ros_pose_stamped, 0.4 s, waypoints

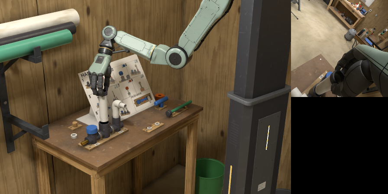R 467 372 1025, -1 0 -100, -50 87 1, 35, tips 20 30 149, 31 83 150, 8 84 150, -14 51 68. Base. Camera -1163 1301 1801, 75 -53 -40, -58 -81 0
pose: {position: {x: 0.4669, y: 0.3723, z: 1.0255}, orientation: {x: 0.257, y: -0.966, z: -0.003, w: 0.002}}
gripper: {position: 0.0347}
thumb: {thumb_x: 0.0195, thumb_y: 0.0297, thumb_z: 0.1485}
index: {index_x: 0.0308, index_y: 0.0835, index_z: 0.1497}
middle: {middle_x: 0.0079, middle_y: 0.0836, middle_z: 0.1497}
ring: {ring_x: -0.0136, ring_y: 0.0513, ring_z: 0.0677}
base: {forward: 0.0000, left: 0.0000, turn_left: 0.000}

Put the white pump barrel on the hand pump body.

pose: {position: {x: 0.4678, y: 0.3703, z: 1.0167}, orientation: {x: 0.256, y: -0.967, z: -0.001, w: 0.005}}
gripper: {position: 0.0202}
thumb: {thumb_x: 0.0225, thumb_y: 0.0581, thumb_z: 0.1395}
index: {index_x: 0.0289, index_y: 0.0692, index_z: 0.1459}
middle: {middle_x: 0.0076, middle_y: 0.0688, middle_z: 0.1447}
ring: {ring_x: -0.0136, ring_y: 0.0505, ring_z: 0.0681}
